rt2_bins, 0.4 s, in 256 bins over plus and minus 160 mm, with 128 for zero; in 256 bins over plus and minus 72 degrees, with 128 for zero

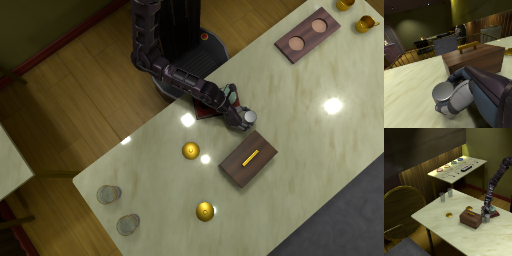R 534 -109 63, 39 70 -60, 87 -48 0, 44, tips 13 10 105, 18 67 106, 3 67 105, -10 63 102, -23 73 92. Base. Camera 581 -416 1043, -15 11 -98, 62 78 -1

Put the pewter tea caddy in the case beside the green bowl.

0 106 116 179 128 128 125 163 127 128 127 128 126 127 128 127 128 128 128 128 128 128 128 128 128 128
